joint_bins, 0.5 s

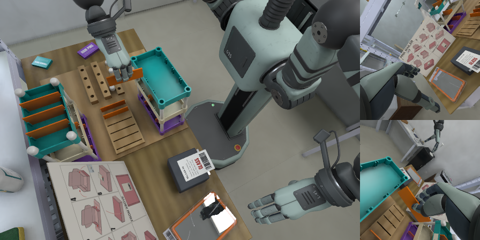R joints 133 6 52 55 22 -75 -87, 534 10 1118, -1 0 -100, -12 99 0, 0, tips 13 33 104, 18 46 105, 4 45 105, -10 43 102. L joints 160 -3 -86 109 -76 -30 -19, 340 447 1118, 0 0 -100, -100 0 0, 81, tips 13 10 103, 18 -89 104, 3 -89 105, -11 -90 102. Torso joints 651. Base. Camera 575 385 1576, -24 -37 -90, -91 41 8

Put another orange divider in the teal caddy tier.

149 160 164 219 132 168 147 1 128 128 128 128 128 128 128 128 128 128 128 128 128 128 128 128 128 128 128 255 128 128 128 128 128 128 128 128 128 128 128 128 128 128 128 128
